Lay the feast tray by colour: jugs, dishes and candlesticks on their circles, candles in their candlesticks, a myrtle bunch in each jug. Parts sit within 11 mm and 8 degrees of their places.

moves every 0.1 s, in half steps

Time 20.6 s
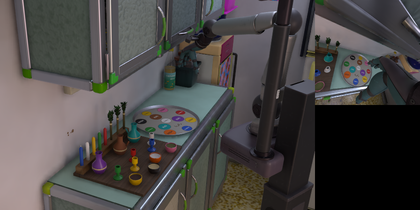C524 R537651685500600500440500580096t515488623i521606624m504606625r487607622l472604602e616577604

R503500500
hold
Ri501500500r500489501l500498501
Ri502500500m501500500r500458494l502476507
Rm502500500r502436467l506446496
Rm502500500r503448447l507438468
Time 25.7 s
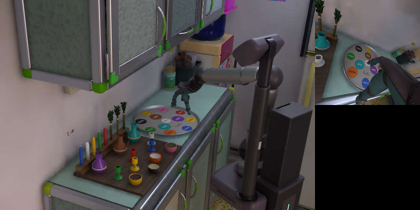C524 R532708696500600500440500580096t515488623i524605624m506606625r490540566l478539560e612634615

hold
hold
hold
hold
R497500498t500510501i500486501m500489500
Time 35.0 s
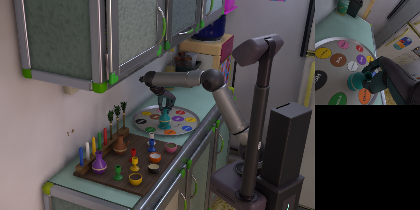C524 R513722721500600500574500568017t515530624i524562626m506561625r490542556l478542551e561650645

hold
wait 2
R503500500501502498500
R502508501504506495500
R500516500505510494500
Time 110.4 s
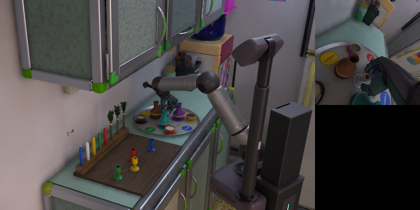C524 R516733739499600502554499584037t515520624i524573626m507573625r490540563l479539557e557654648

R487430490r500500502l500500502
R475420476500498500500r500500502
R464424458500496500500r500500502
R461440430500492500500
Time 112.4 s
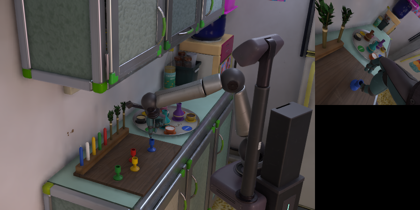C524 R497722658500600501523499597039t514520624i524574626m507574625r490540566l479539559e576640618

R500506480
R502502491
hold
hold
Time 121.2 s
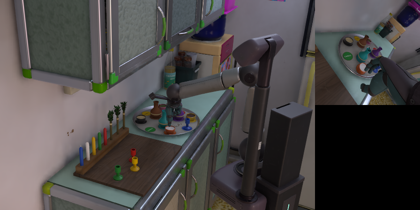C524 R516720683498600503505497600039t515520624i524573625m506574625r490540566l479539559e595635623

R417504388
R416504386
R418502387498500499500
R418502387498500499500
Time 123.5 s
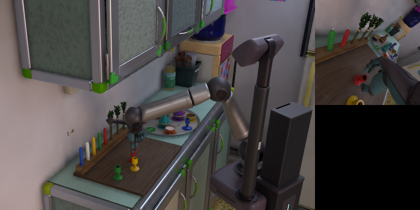C524 R477728631500600500506500600039t515520624i524573625m506574625r490540566l479539559e562647612

R502534501t500512500i500489500m500488500
R503522500t500505500i500495500m500495500
Rt500504500i500495500m500495500
Rt500503500i500495500m500495500
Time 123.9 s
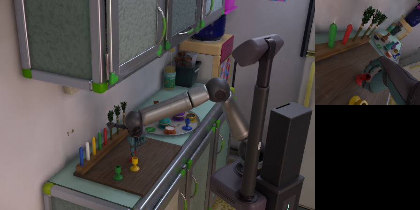C524 R477732631500600499505501600021t515529624i524564625m506565625r490540566l479539559e561648612

Ri500495500m500495500
Rt501500500i500499500m500499500
Rt501505498i499498499m500498498r500500499
Rt501510497i499496498m500496498r500500497l500500498
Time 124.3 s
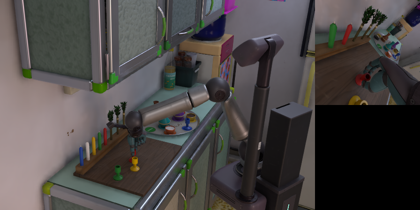C524 R477732631500600499505501600018t515529624i524562625m506562625r490540566l479539559e561648612

Rt501514496i499494498m500494497
Ri499494498r500500497l501500497
Rr500500497
Rr500500497l501501498
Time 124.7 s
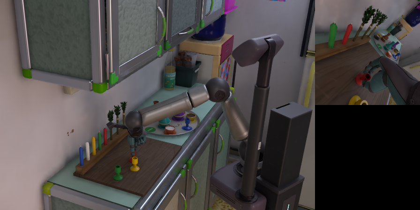C524 R477732631500600499505501600016t515530624i524562625m506562625r490540562l479539556e561648612

Rr500500497l500500498
Rr500500497l500500498
hold
Rr500501497l500501498
R502488501
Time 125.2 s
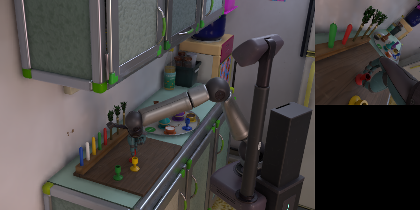C524 R477732631500600499505501600016t515531624i524562625m506562625r491540558l479540553e561648612

R503476502
R507458518r499501499l500501498
R512444540
R520440573
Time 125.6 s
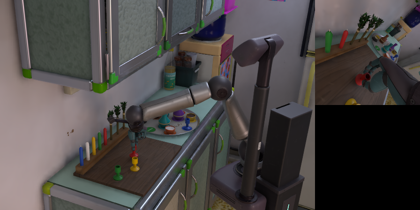C524 R477725635500600499505501600016t515531624i524562625m506562625r490541557l478541551e563646613

R526446601500498500500r500502499
R530462622
R533474631500496500500
R535484635502496501500
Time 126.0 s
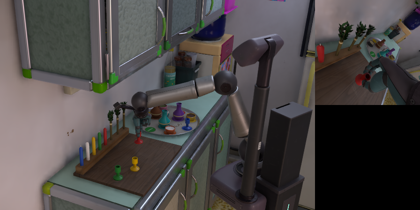C524 R482719655500600499503501600016t515531624i524562625m506562625r490543556l478541551e569643619

R534490637502496501500
R534494637502496501500
R534496637500494500500
R534496637500494500500
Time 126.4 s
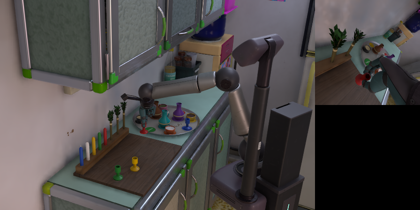C524 R487719678500600499500501600016t515531624i524562625m506562625r490543556l478541551e572641624

R535496638500494500500
R535496635502494501500
R535496635
R538494635502494501500
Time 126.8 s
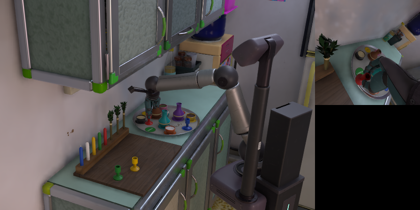C524 R493718701500600499497501600016t515531624i524562625m506562625r490543556l478541551e572641631

R539494636
R543492634502494501500
R550492632502494501500
R557490629502494501500
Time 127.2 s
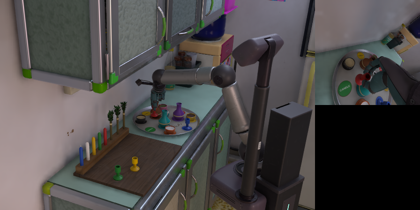C524 R500718723500600499494501600016t515531624i524562625m506562625r490543556l478541551e571643639

R565490625500494500500
R570490622
R577494617502496501500
R585500613502496501500
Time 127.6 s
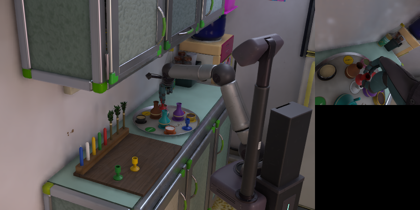C524 R512717744500600499491501600016t515531624i524562625m506562625r490543556l478541551e572645649

R590508609502496501500
R593524599500496500500
R592538588500496500500
R583550569
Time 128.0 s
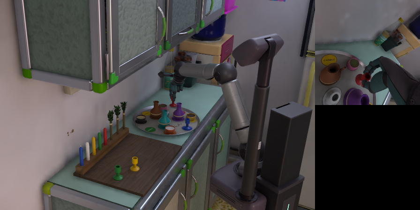C524 R527721760500600499488501599016t515531624i524562625m506562625r490543556l478541551e576647658

R571552552502498501500
R553546533
R537538521
R523526510
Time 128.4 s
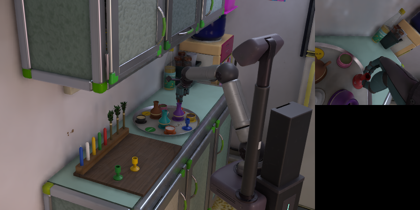C524 R535729766500600500488500599016t515531624i524562625m506562625r490543556l478541551e579649663

R512516504
hold
hold
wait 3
R502500497
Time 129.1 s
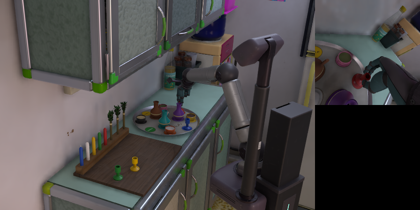C524 R536731767500600500488500599016t515531624i524562625m506562625r490543556l478541551e579649664

R505508496
R505514496499500502500
R505516496
R502516497t501507498i499496499m500497499
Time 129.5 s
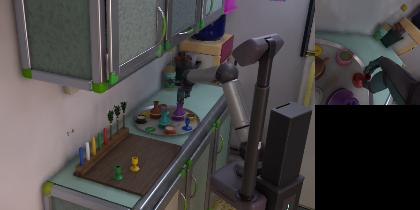C524 R537733766499600499488500599016t515531624i524562625m506562625r490543556l478541551e579650664

R501510498t500501500i500499500m500499500
R501506498t500498500i500502500m500502500
Rt500496500i500504500m500504500
Rt500493500i500509500m500509500r500499501l500499501
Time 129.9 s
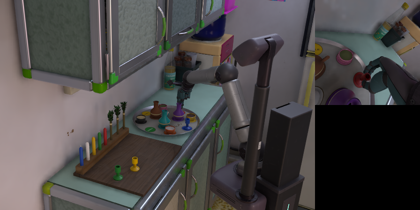C524 R537734766499600499488500599021t515528624i524564625m506564625r490543556l478541551e579650664

Rt500491500i500510500m500510500r500499502l501498503
Rt500494500i500507500m500507500r500498506l500498505
Rr500499504
Rr500497504
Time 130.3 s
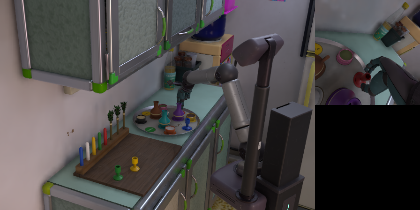C524 R537735766499600499488501599037t515521624i524573625m506573625r490541561l478539555e579650664

R501488498r500498503l500501503
R501474498r500499503
R498446493r500500502
R495424484l501500501
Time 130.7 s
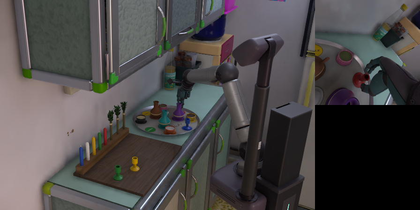C524 R537731766499600499488501599038t515520624i524573625m506573625r490539564l478540558e579649664

R485410463r500501502
R478412443l500500501
R468428417l500499501
R462448395m500501500
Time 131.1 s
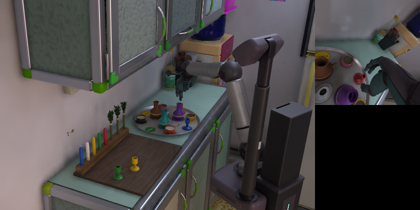C524 R533717758499600500488500599038t515520624i524573625m506573625r490540566l478540559e581644655

R457470379
R456484370
R454498369
R455504368
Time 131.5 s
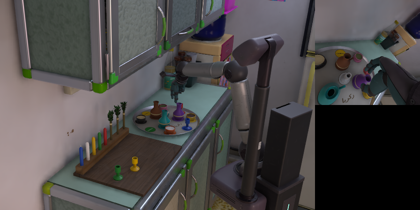C524 R525713737499600500488500599038t515520624i524573625m506574625r490540566l478539559e584639642

R455508368
R455510368
R455510368
R454510366
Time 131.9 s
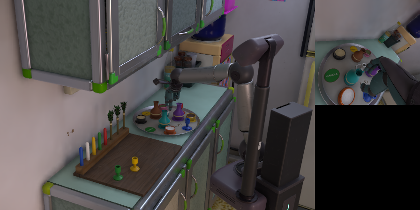C524 R517715715499600500488500599038t515520624i524573625m506574625r490540566l478539559e588636633

R454508366
R455508368
R455508368501500498500
R455508368
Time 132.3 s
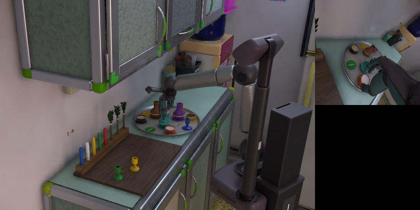C524 R509717693499600500488500599038t515520624i524573625m506574625r490540566l478539559e590636628

R455508368
R455508368498500499500
R455510368
R454510369
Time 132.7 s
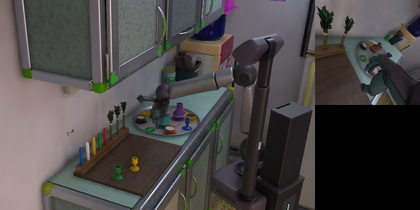C524 R501718671500600500488500599038t515520624i524573625m506574625r490540566l478539559e588636625

R454508369
R455508368
R455508368
R455508368
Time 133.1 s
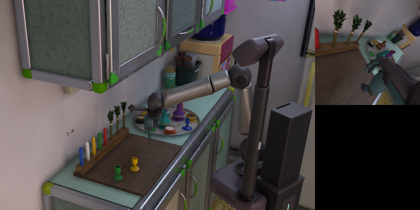C524 R493720649500600500488500599038t515520624i524573625m506574625r490540566l478539559e582637622

R455508368
R456508370
R460508381
R465508395
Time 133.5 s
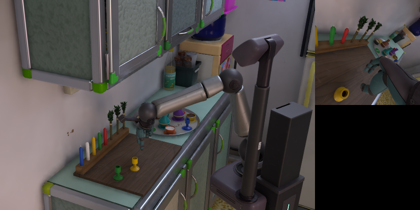C524 R484721627500600500488500599038t515520624i524573625m506574625r490540566l478539559e573641617

R473508417
R480506437
R488504460
R493502477
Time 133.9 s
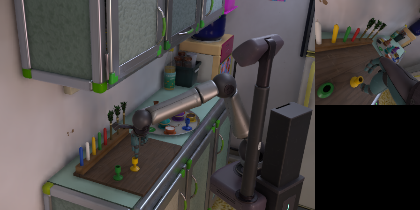C524 R480723615500600500488500599038t515520624i524573625m506574625r490540566l478539559e567644613

R497502490
hold
R503500500
hold
hold
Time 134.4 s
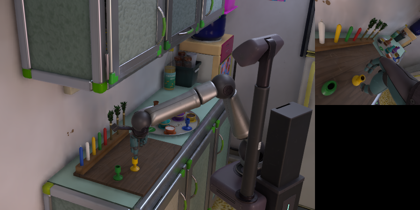C524 R480723613500600500488500599038t515520624i524573625m506574625r490540566l478539559e566644613

R503502500
R502514501
R502526501
R502538501
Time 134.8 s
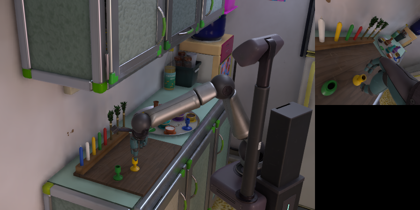C524 R480726613500600500488500599038t515520624i524573625m506574625r490540566l478539559e566645613

R502540501t500509500i500491500m500491500
R504534501t500512500i500488500m500488500
R504522501t500505500i500495500m500495500
Rt500504500i500494500m500495500
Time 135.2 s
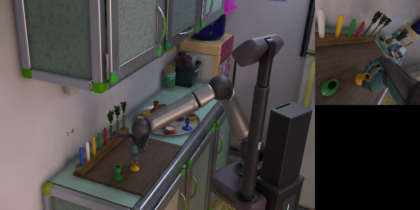C524 R480731614500600500488500599021t515529624i524565625m506565625r490540566l478539559e564646612

Rt500503500i500499500m500495500
Ri500499500m500495500
Rt500499500
Rt501504499i499496499m500498499
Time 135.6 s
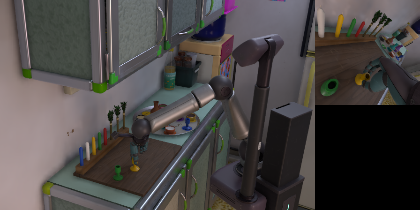C524 R480732614500600500488500599019t515529625i524564626m506562626r490540566l478539559e564646612

Rt501509497i499493498m500496497r500500497l501501498
Rm500496498
Rt501510498r500500497l501501497
Rt501509498i499494499r500500497
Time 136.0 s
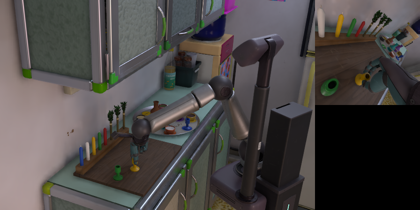C524 R480732614500600500488500599016t515530624i524562625m507561625r490540563l479540557e564646612

Rr500500497l500500498
Rt501510497m500496498r500500497l500500498
Ri499494498r500500497l500500498
Rl500501498
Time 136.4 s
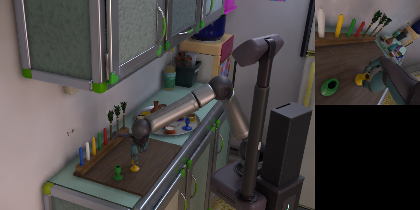C524 R480732614500600500488500599016t515530624i524562626m507561625r490540559l479540554e564646612

Rt501511497r500501497l500501498
R502488501i499494498l500501498
R502476504l500501498
R500458520i499493498m499495498r499501499
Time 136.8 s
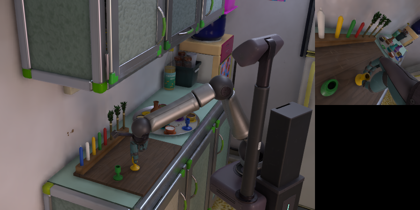C524 R480730614500600500488500599016t515531624i524562625m507561625r490541557l478542552e564645613

R501444541t501512497
R500444576r499501499
R500450606r500502499
R500466628i498493498
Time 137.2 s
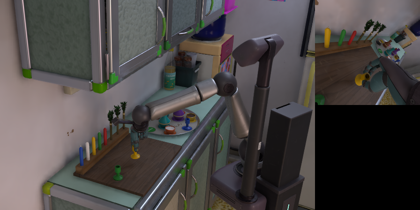C524 R479721627500600500488500599016t515531624i524562625m506561625r490543556l478542551e568643616

R500478638
R502490642
R502496642
R503500644
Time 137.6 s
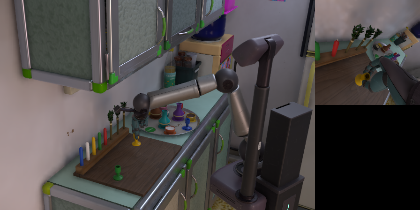C524 R479720650500600499488501599016t515531624i524562626m506561625r490543556l478542551e570642622

R505500645
R506500643
R506498643
R503496644
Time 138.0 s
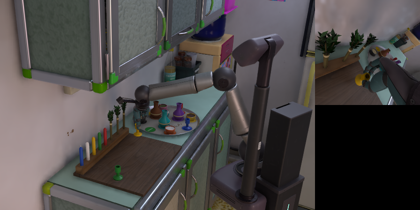C524 R480720672500600499488501599016t515531624i524562626m506561625r490543556l478542551e569642628

R501494644
R496494643
R492490642
R490490641
